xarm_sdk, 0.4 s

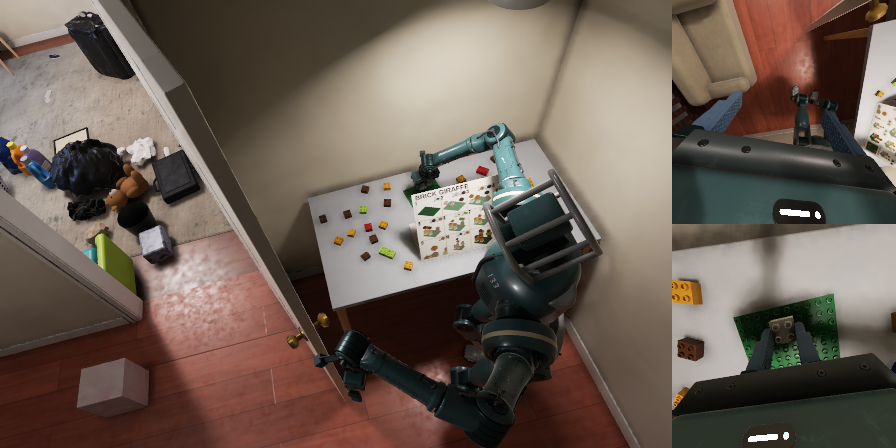R 375 -601 48, 14 -22 -96, -85 -53 0, 30. L 431 367 491, 0 0 -100, 0 -100 0, 110. Base. Camera 271 639 1625, 23 -52 -82, -97 -21 -14
right.set_servo_cartesian([374.5, -600.7, 47.9, 179.9, -15.2, -58.2])
right.set_gripper_position(234)
left.set_servo_cartesian([431.2, 367.2, 491.2, -180.0, 0.0, 0.0])
left.set_gripper_position(850)
base.move(0.0, 0.0, 0.0)

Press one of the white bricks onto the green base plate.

right.set_servo_cartesian([373.7, -600.3, 32.1, 179.9, -15.2, -57.7])
right.set_gripper_position(0)
left.set_servo_cartesian([431.3, 367.2, 491.1, -180.0, 0.0, 0.0])
base.move(-0.1, 0.1, 0.0)
